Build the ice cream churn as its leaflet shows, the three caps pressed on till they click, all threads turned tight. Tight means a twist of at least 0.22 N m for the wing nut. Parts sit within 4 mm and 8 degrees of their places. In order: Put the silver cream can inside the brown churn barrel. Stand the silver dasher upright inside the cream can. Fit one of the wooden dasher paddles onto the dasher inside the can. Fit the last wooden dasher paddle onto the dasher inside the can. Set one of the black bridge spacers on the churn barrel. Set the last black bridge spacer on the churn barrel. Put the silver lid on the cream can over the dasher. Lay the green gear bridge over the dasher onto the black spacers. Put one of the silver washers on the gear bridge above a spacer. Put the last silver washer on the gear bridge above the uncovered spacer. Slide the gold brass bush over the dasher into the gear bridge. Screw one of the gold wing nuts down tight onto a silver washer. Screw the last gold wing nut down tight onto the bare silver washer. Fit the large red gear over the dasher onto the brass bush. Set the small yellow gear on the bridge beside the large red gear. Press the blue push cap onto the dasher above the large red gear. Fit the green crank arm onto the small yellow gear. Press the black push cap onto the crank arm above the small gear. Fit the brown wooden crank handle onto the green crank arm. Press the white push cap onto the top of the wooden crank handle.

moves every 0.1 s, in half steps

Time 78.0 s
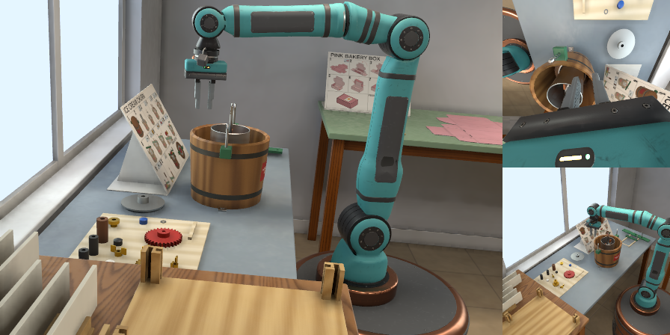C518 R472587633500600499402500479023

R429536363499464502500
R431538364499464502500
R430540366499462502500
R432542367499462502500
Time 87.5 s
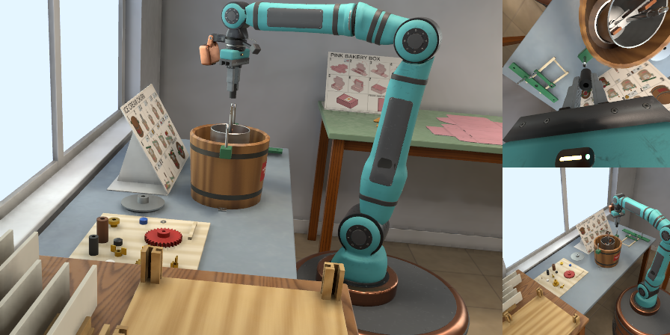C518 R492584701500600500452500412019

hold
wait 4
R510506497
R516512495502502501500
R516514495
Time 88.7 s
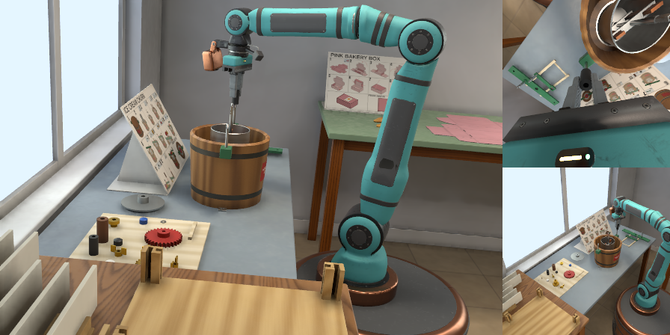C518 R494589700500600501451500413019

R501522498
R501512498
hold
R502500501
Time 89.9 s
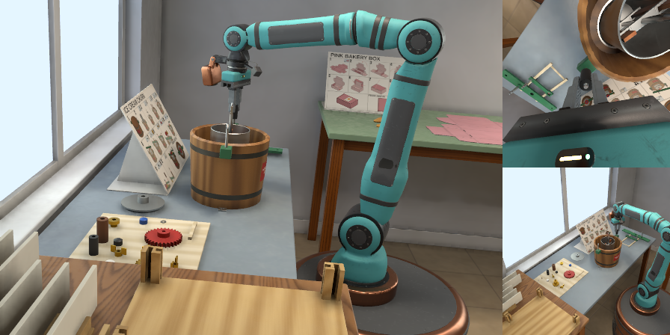C518 R494602700500600501451501413019

R503534500
R501516498
R501506498
hold
hold
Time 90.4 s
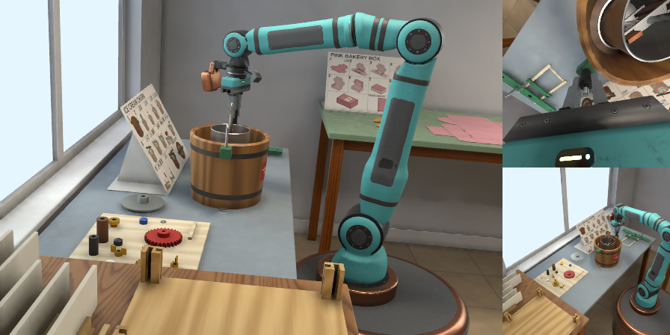C518 R494605700500600501451501413019

R503500500500500500516
hold
hold
hold
R501488498
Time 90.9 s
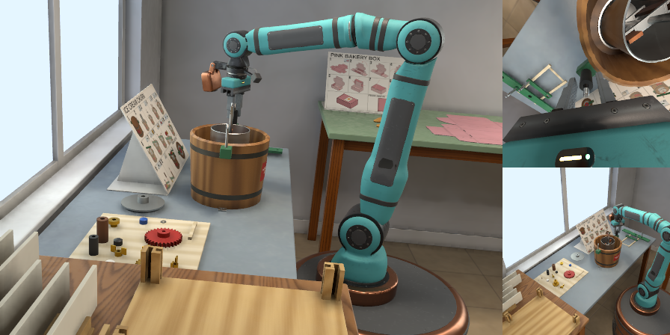C518 R494605700500600501451501413035

R501472498
R501452498
R503432500
R497428490500498500500
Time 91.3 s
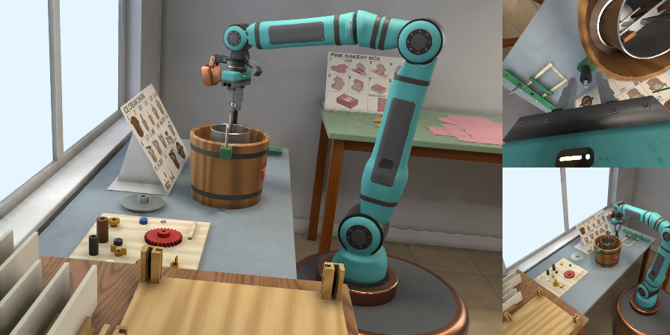C518 R494598700500600501451501413035

R491440476500496500500
R475458447500494500500
R459476415500490500500
R445490390500486500500
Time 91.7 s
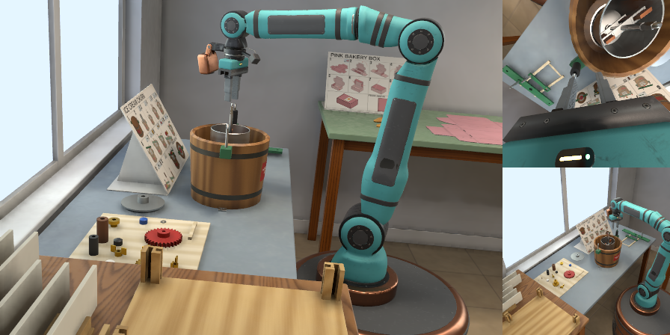C518 R490590692500600501455501411035

R437502374497482500500
R436508365497480500500
R435514362499478502500
R435520362499476502500
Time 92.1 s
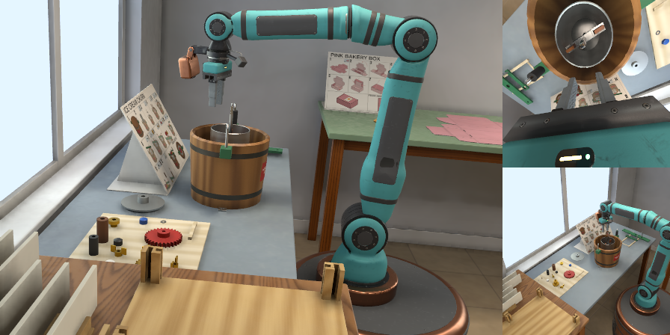C518 R479591669500600501465501406035

R434524364499476502500
R434526364497474500500
R434528364498472499500
R434530364498472499500
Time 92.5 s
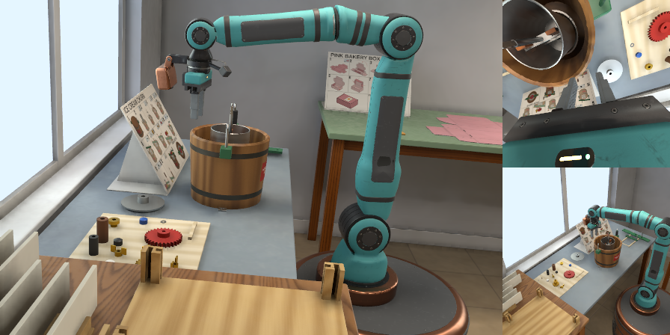C518 R467596645500600501481501402035

R433532366499470502500
R434536367499470502500
R436538368497470500500
R436540368497470500500
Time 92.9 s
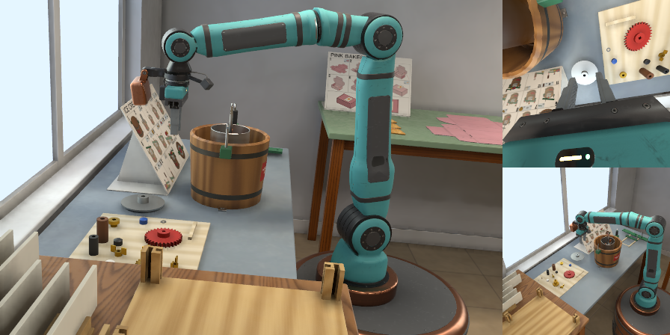C518 R455602621500600501499501400035

R436542368497470500500
R436544368499470502500
R435548370499472502500
R435550372499472502500
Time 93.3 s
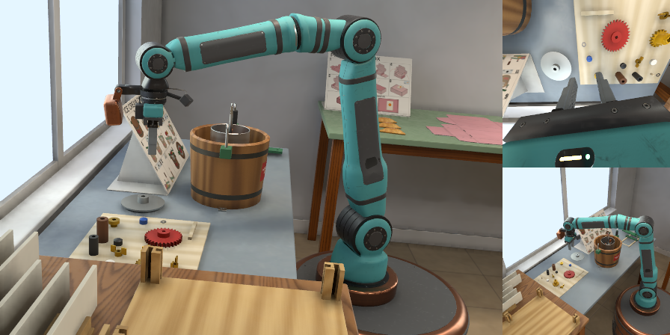C518 R443610597500600501517501402035

R437552374497472500500
R438558375498474499500
R439562378498476499500
R439570380499476502500
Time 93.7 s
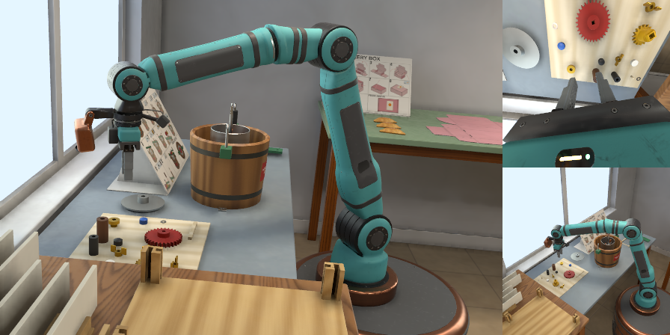C518 R431620574500600501533501406035

R443576386499478502500
R449586395499480502500
R455598407497482500500
R466600432497486500500
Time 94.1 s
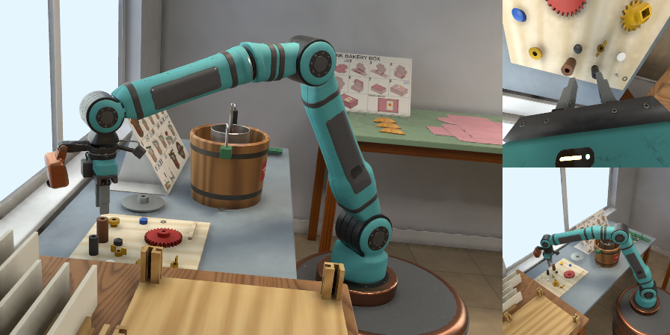C518 R422636555500600501545501411035

R480596460
R492578484499496502500
R500556497
R502532501
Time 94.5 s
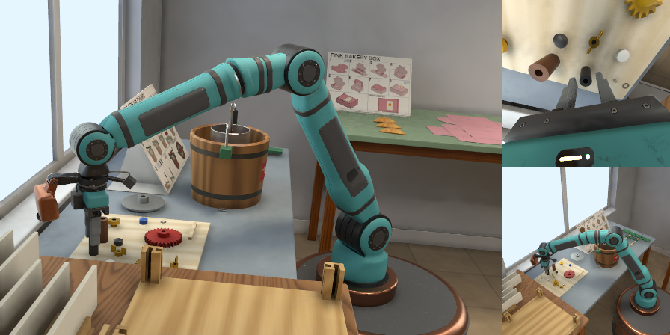C518 R419651549500600500549500413035

R500514503
R500504503500500500500
hold
hold
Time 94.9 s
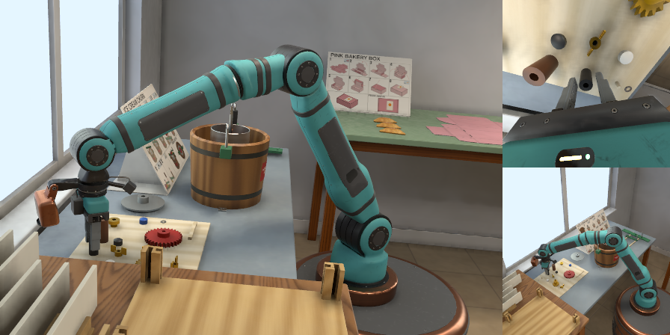C518 R419653549500600500549500413035

hold
hold
hold
R502496504
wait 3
R502496501500500500464
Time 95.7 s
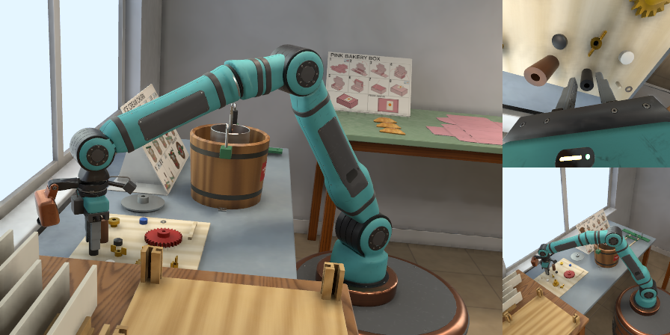C518 R419653550500600500549500413035

hold
hold
hold
R502494501
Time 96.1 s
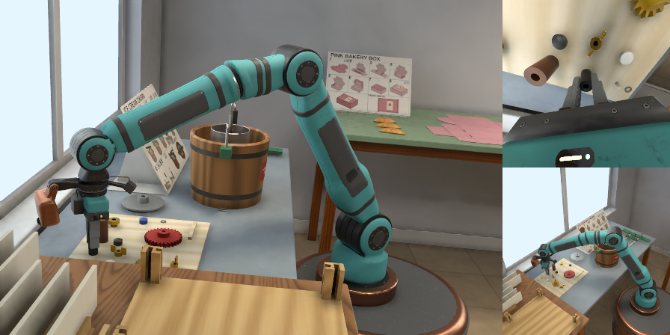C518 R419653550500600500549500413020

R502480501
R503462502
R510440510
R521424523500502500500
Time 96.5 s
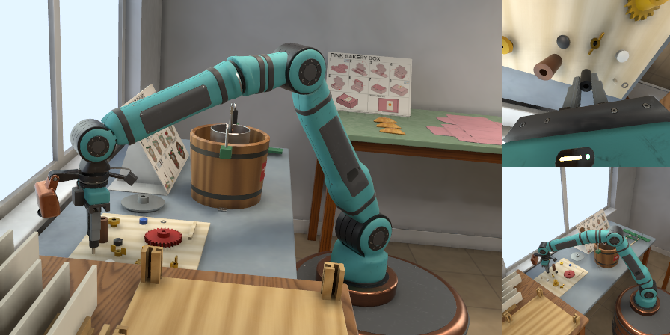C518 R420647551500600501549500413020

R539410544500504500500
R558404566500508500500
R575404583500510500500
R582408591500510500500
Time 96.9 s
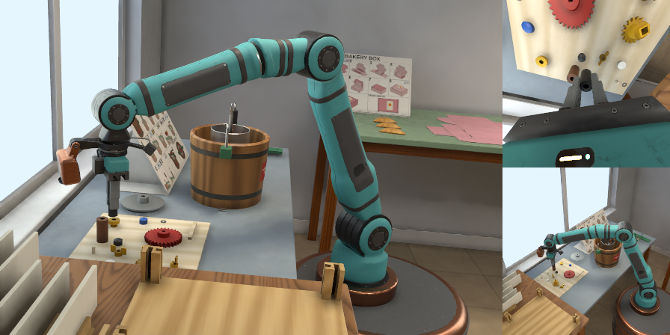C518 R430630562500600500544500410019

R586412596500512500500
R586414599500512500500
R586418599501512498500
R589418598501512498500
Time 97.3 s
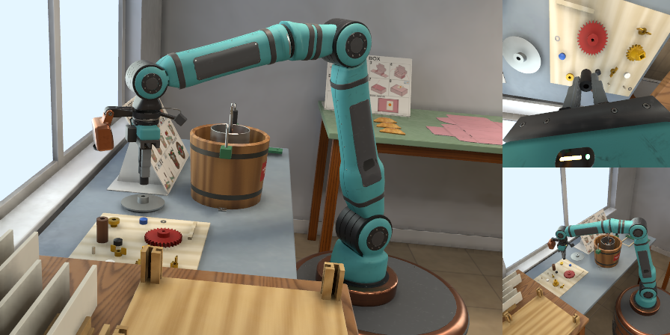C518 R445615580500600500538500407019

R588422600501514498500
R589422601502514501500
R590424604502514501500
R591426602500514500500
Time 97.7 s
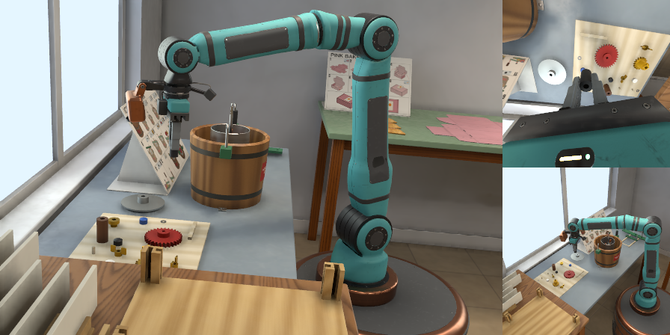C518 R461602598499600500530500404019

R591426602501512498500
R591428602501512498500
R589430601501510498500
R586436599500510500500
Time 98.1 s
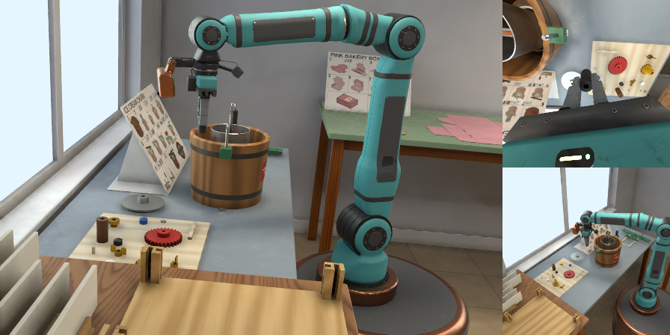C518 R477590616500600500523500403019

R576446586
R562458571503506500500
R542476548
R526492529
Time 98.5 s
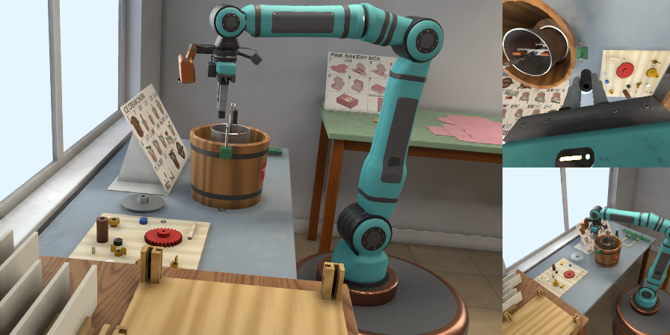C518 R487583627500600501519501402019

R514500515
R505500506500500500500
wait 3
R503498500
hold
R503500500
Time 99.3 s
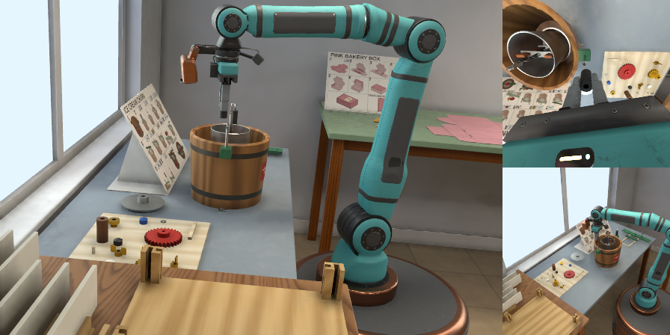C518 R488584629500600501519501402019

R503500500
hold
R503498500
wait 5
R510502503499500502500
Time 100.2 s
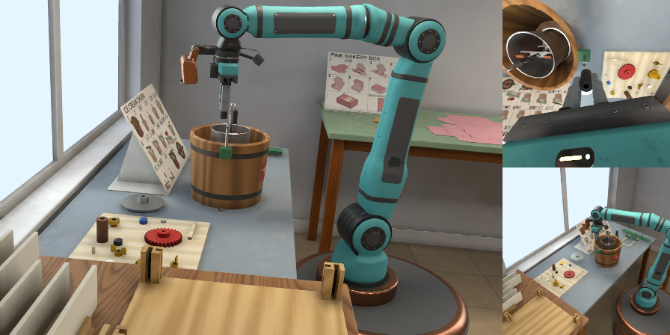C518 R488584628500600501519501402019

R518508506
R522512507
R518514506500500503500
R512516504
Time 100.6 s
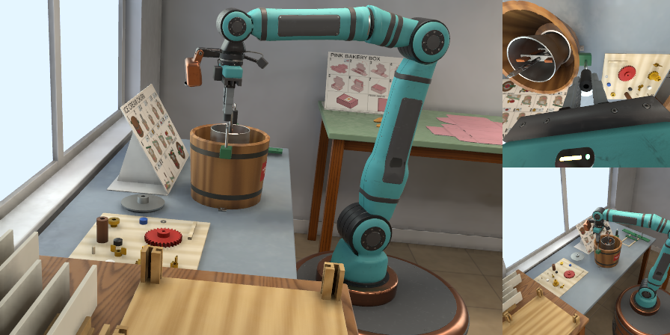C518 R491586629499600500519501402019

R506518502
R504522501
R503524500
R503520500
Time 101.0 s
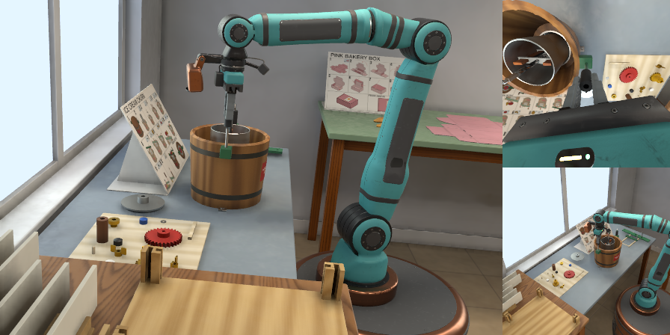C518 R491590630498600501519501402019

R502514501
R502508501
hold
hold
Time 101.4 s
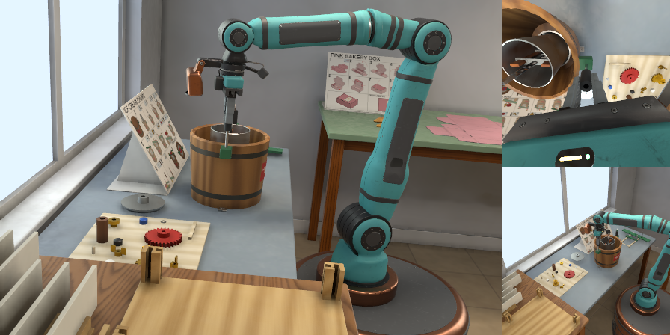C518 R491593630498600501519501402019

hold
hold
R503516500
R503534500
R503552500
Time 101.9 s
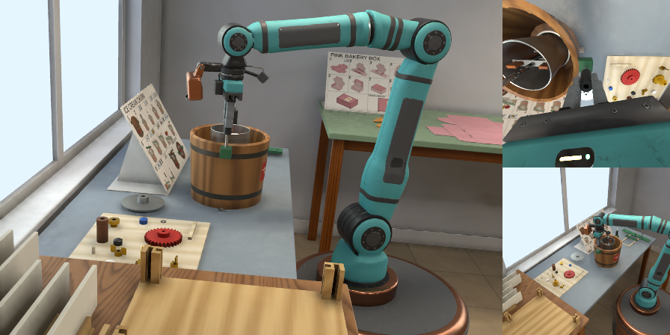C518 R491597629498600501519501402019

R502558501
R502550501
R502534501
R500516500
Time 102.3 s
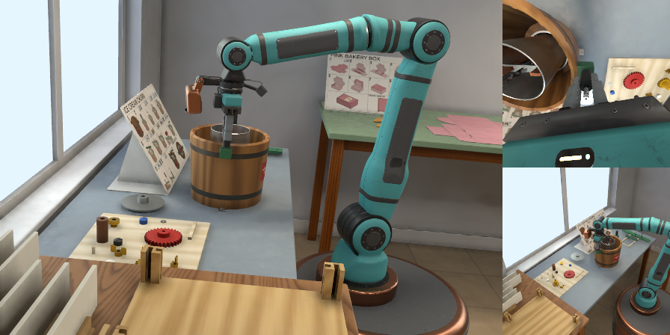C518 R491605630498600501519501402019

hold
R503500500
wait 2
R503500500500500500528
hold
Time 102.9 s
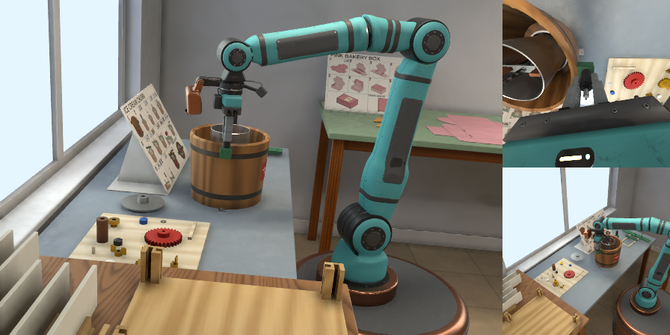C518 R491605630498600501519501402030

hold
hold
R502488501
R502474501
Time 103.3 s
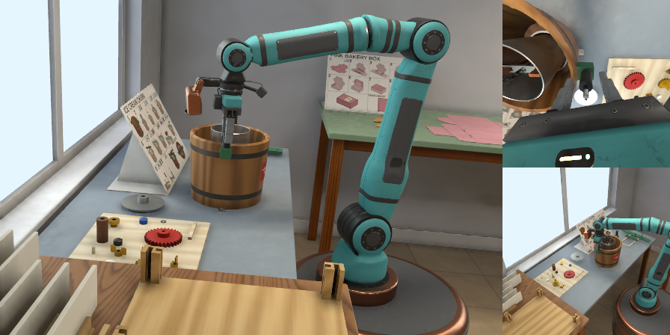C518 R491605629498600501519501402047

R502452501
R503430500
R493426500
R477442501
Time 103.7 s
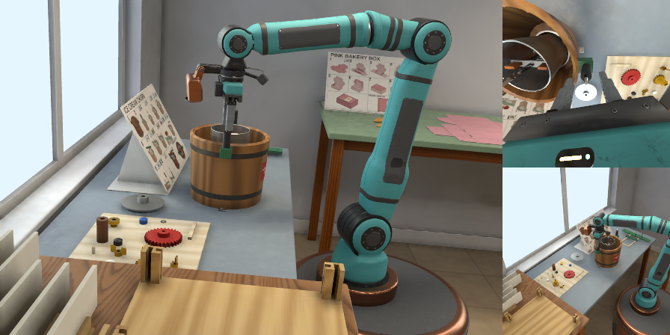C518 R491595629498600500519501402047

R450476503
R422514505
R401546506498502499500
R389572505
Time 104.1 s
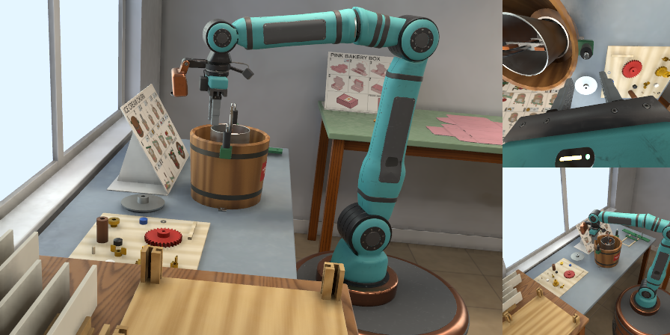C518 R479595630499600500519500402047

R389586505
R392594505500502500500
R396600505
R399604505
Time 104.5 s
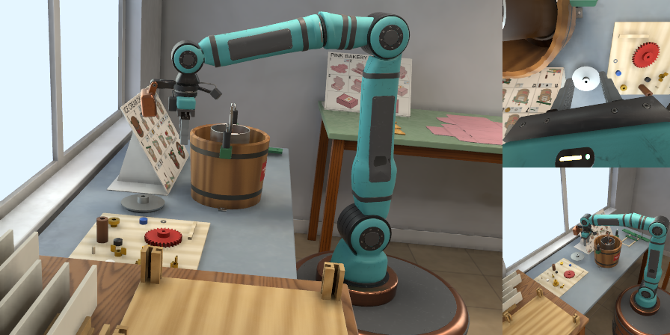C518 R459612631500600500518500402047

R405608504
R409614505500502500500
R419618505
R429622505
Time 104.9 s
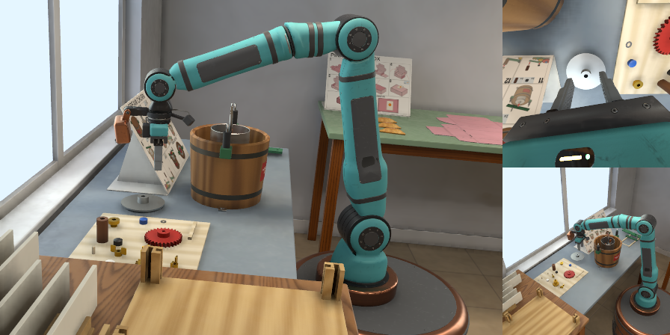C518 R442633632501600500517500401047

R449616505
R469604502
R486584502
R494560501
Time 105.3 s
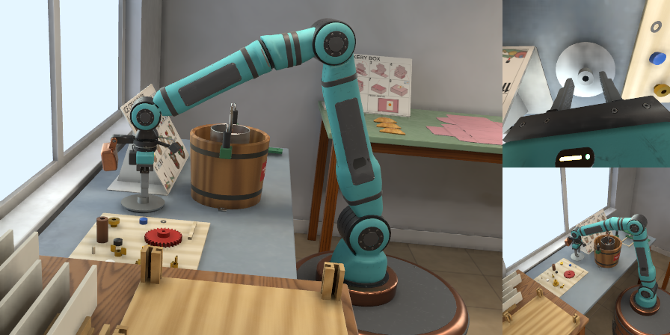C518 R434652632500600500517500401047

R502536501
R502516501
hold
hold
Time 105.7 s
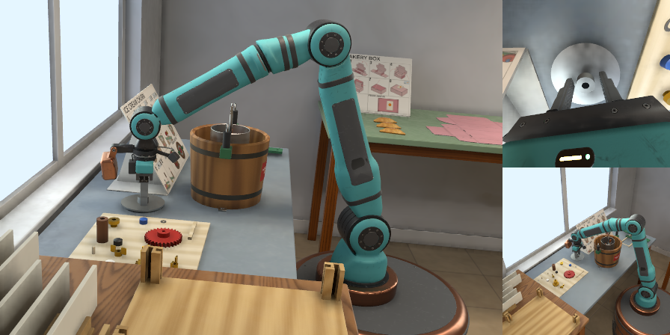C518 R434657632500600500517500401047

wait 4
R502496501
hold
hold
R502496501500502500460
R502496501500502500460
R502496501500500500465
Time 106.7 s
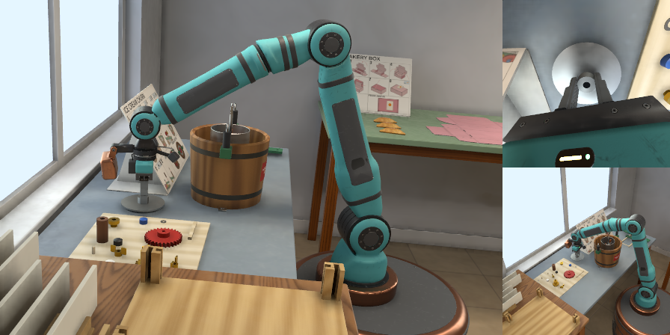C518 R434657632500600500516500401029

hold
R502488501
R502472501
R502446501500502500500
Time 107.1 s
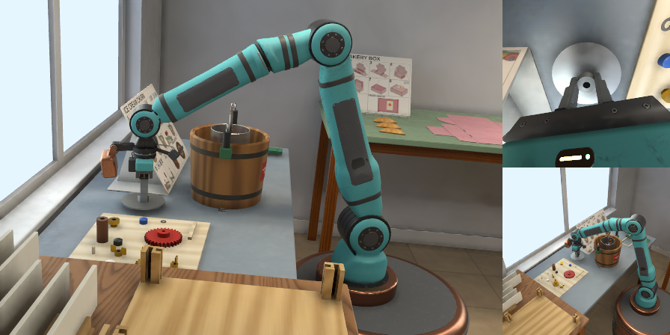C518 R434655632500600500516500401029

R502418501
R503390502500506500500
R505370504500508500500
R508356506499510502500
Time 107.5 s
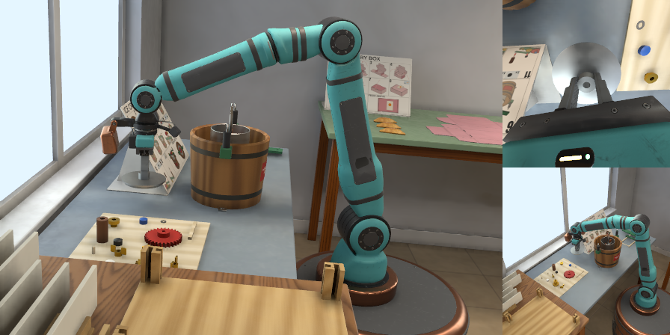C518 R434635632500600500512500401029

R511352508500510500500
R514352511500510500500
R518354513500510500500
R521354518500512500500
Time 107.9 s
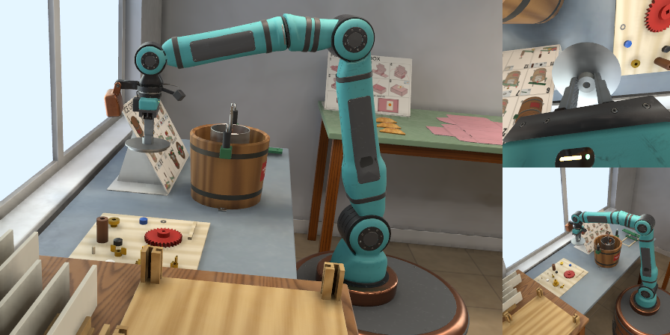C518 R437609634500600500506500400029

R526356522500512500500
R534358528500512500500
R542362534500512500500
R555370543500514500500
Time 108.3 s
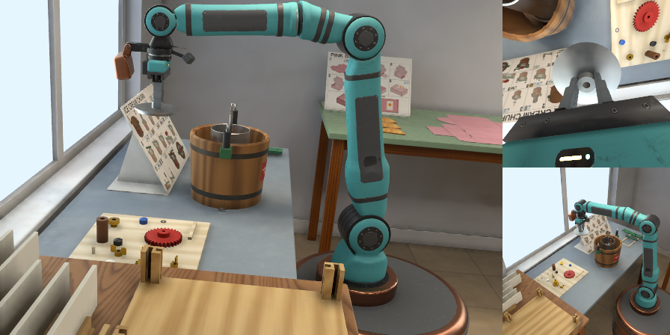C518 R443585639500600500498500400029

R568382553500514500500
R581406565500512500500
R595434577500510500500
R604470585500510500500
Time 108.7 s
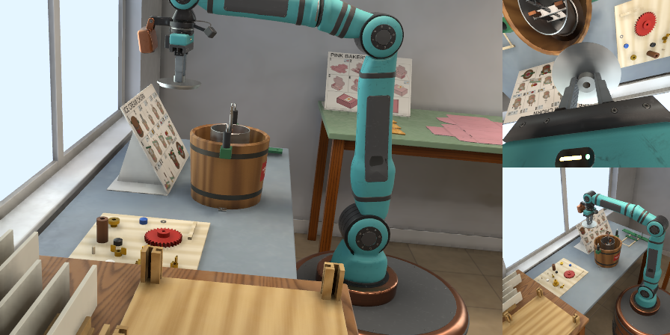C518 R457569651499600499491499400029

R606506586501510498500
R597532577501508498500
R580548564501506498500
R558548546
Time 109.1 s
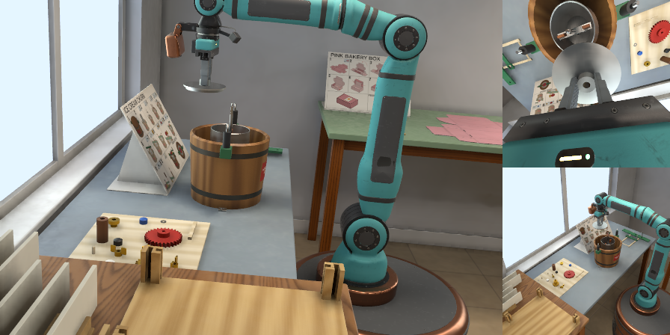C518 R473575664500600499486499401029

R536542529502502501500
R519528514
R509514504
hold
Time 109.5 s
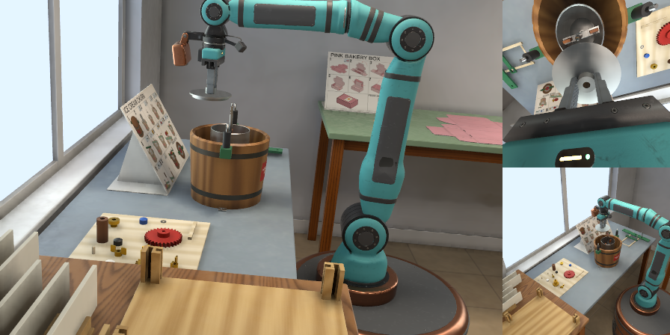C518 R477580667500600500485500401029

hold
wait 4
R521494498
R541492495
R566490492
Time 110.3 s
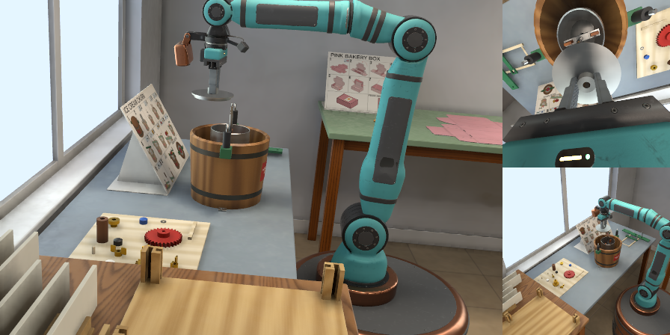C518 R479580667500600500485500401029

R577490490
R572496491
R556504492500500497500
R531514495
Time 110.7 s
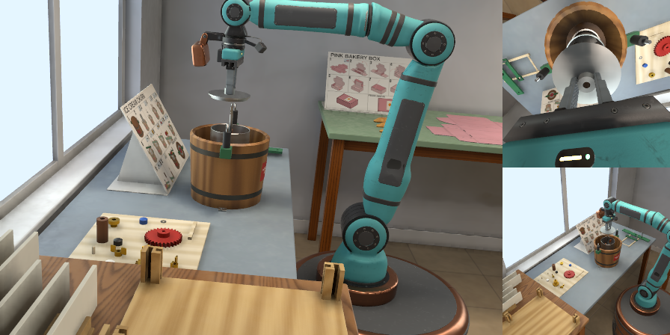C518 R492579665500600500485500401029

R514522498
R506534499
R503546500
R503546500
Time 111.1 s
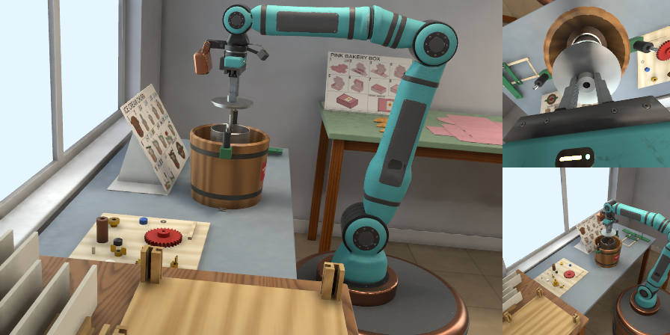C518 R493585665501600500485500401029

R503540500
R503526500
R503518500
R500508500
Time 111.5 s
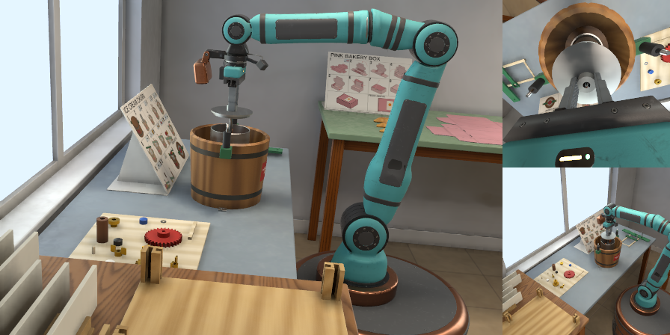C518 R493592665501600500485500401029

hold
hold
hold
hold
R503508500
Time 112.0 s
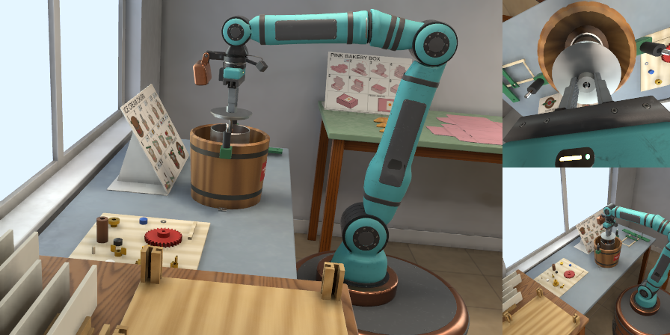C518 R493592665501600500485500401029

R503520500
R503534500
R503540500
R503536500
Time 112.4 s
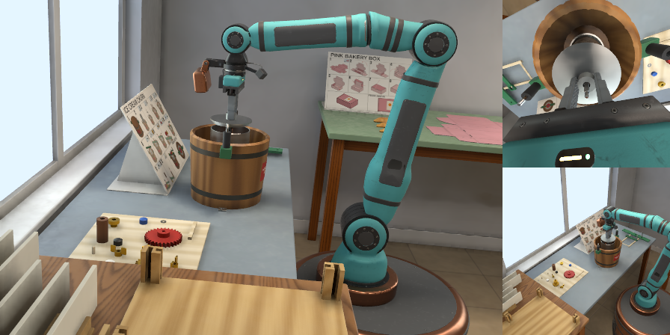C518 R493599665501600500485500401029

R501526498
R501516498
R501510498
R500506500
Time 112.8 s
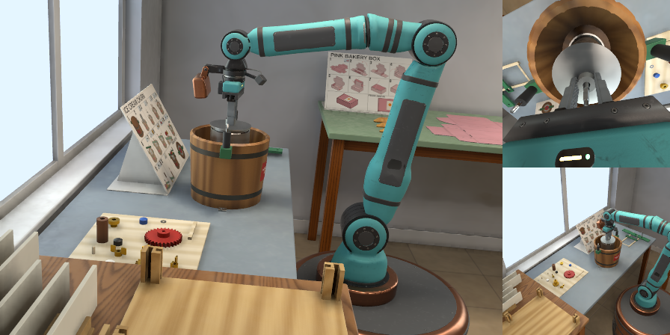C518 R493602665501600500485500401029

R499502502
R500500500
R502498497
R505498496
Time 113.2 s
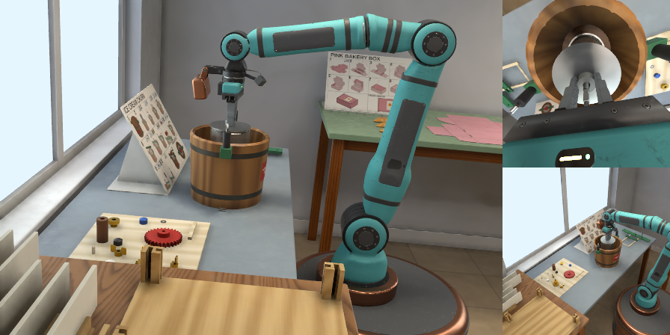C518 R493603664501600500485500401029

R507498498
R506498502
R505498504
R502498504
